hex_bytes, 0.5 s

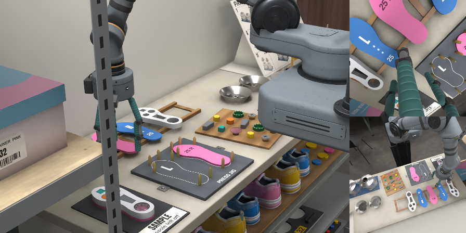R -157 673 1327, 2 100 0, 68 -1 73, 87. Camera 740, -1 41 91, 100 2 0

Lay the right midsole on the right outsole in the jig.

B2C38A81E7F880581C529
